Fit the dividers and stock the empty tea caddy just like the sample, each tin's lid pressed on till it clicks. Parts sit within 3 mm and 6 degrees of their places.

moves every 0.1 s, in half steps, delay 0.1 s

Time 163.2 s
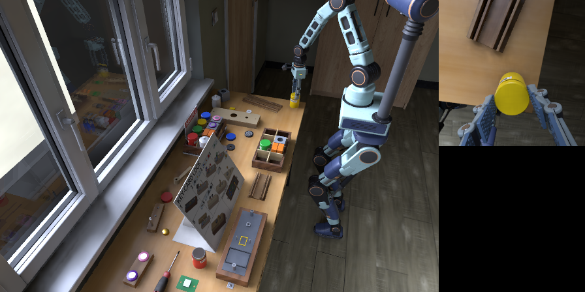C542 R604784688500600500492500600053e635638655

R500506500500500500510
R500504500500500500509
hold
hold
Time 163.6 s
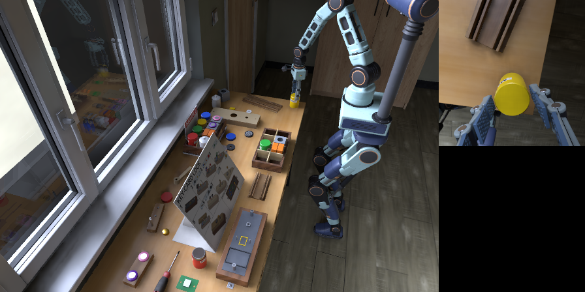C542 R604785688500600500492500600063e634639656

R500496500
R502484500
R502474500
R502480500
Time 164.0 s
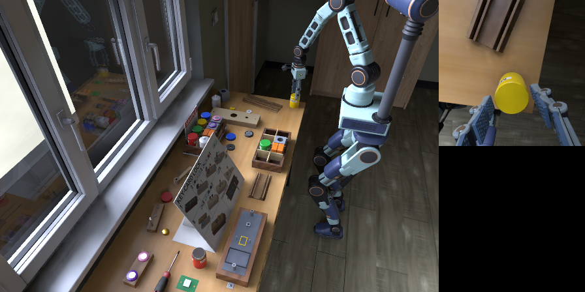C542 R604783688500600500492500600063e635639656

hold
hold
R498502500500500500472
hold
